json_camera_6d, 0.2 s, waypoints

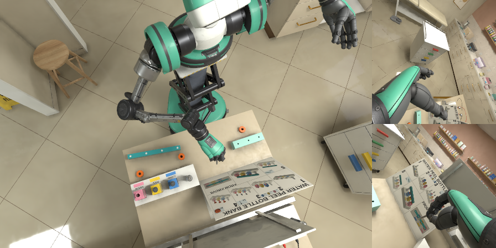R 131 132 861, 15 55 82, 72 51 -48, 3, tips 15 38 123, 24 55 125, 6 56 125, -10 43 56, -22 42 51. L 522 -271 663, 4 100 7, -88 7 -47, 96, tips 15 12 123, 21 -106 124, 4 -106 125, -13 -107 122, -28 -104 102. Base. Camera 1110, 0 -27 -96
{"right": {"position": [0.131, 0.132, 0.861], "rotation": [0.680, -0.660, 0.319, 0.717, 0.507, -0.479], "gripper": 0.003, "thumb": [0.015, 0.038, 0.123], "index": [0.024, 0.055, 0.125], "middle": [0.006, 0.056, 0.125], "ring": [-0.010, 0.043, 0.056], "little": [-0.022, 0.042, 0.051]}, "left": {"position": [0.522, -0.271, 0.663], "rotation": [0.477, 0.046, -0.878, -0.878, 0.068, -0.474], "gripper": 0.096, "thumb": [0.015, 0.012, 0.123], "index": [0.021, -0.106, 0.124], "middle": [0.004, -0.106, 0.125], "ring": [-0.013, -0.107, 0.122], "little": [-0.028, -0.104, 0.102]}, "base": [0.000, 0.000, 0.000]}

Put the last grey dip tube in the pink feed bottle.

{"right": {"position": [0.040, 0.169, 0.837], "rotation": [0.682, -0.657, 0.321, 0.715, 0.504, -0.485], "gripper": 0.000, "thumb": [0.016, 0.050, 0.119], "index": [0.022, 0.048, 0.123], "middle": [0.006, 0.048, 0.122], "ring": [-0.011, 0.044, 0.055], "little": [-0.021, 0.041, 0.051]}, "left": {"position": [0.522, -0.271, 0.663], "rotation": [0.477, 0.043, -0.878, -0.878, 0.067, -0.473], "gripper": 0.096, "thumb": [0.015, 0.012, 0.123], "index": [0.021, -0.106, 0.124], "middle": [0.004, -0.106, 0.125], "ring": [-0.013, -0.107, 0.122], "little": [-0.028, -0.104, 0.102]}, "base": [0.000, 0.000, 0.000]}
